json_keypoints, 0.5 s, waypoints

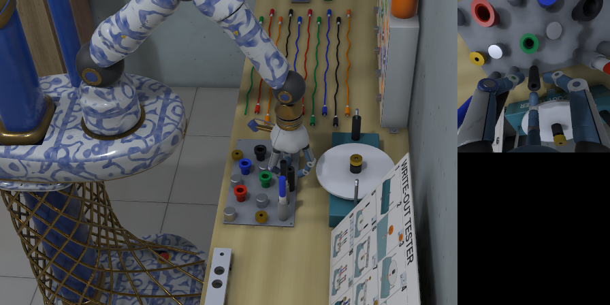R 495 -82 68, 0 0 -100, 75 66 0, 36, tips 0 -26 147, 23 13 147, -22 13 146. Base. Camera 544 -1331 1302, -11 72 -68, 99 8 -7
{"arm": {"points": [496.1, -82.2, 188.3, 474.6, -100.3, 68.3, 516.4, -63.1, 68.3], "thumb": [0.0, -26.2, 147.1], "index": [22.7, 12.6, 146.7], "middle": [-22.3, 12.7, 146.3]}, "base": [0.0, 0.0, 0.000]}

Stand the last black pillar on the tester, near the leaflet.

{"arm": {"points": [495.7, -82.2, 180.3, 474.8, -100.2, 60.2, 516.2, -63.2, 60.3], "thumb": [0.0, -24.2, 146.5], "index": [21.3, 12.1, 146.7], "middle": [-21.3, 12.0, 146.6]}}
